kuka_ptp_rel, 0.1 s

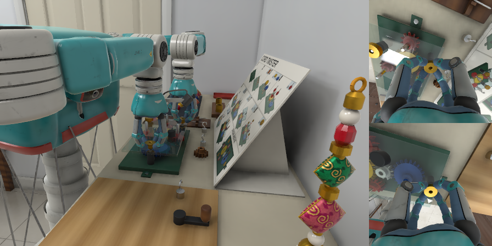R joints 87 47 -68 118 93 -92 -159, 379 -114 68, 0 0 -100, -37 -93 0, 20, tips 0 -16 122, 17 0 122, 0 17 122, -17 0 122. L joints 92 42 -72 110 -86 89 159, 403 84 70, 1 0 -100, 31 95 0, 20, tips 0 17 122, 17 0 122, 0 -17 122, -17 0 122. Torso joints 325. Base. Camera 595 -604 314, -24 91 -34, 96 27 3

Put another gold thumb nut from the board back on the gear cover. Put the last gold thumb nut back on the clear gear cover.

R: PTP_REL {A1 0.06, A2 0.00, A3 -0.05, A4 0.03, A5 -0.01, A6 0.05, A7 10.54}
R: GRIP(5.3)
L: PTP_REL {A1 -0.27, A2 -0.03, A3 0.32, A4 0.06, A5 -0.19, A6 0.24, A7 -10.97}
L: GRIP(5.2)
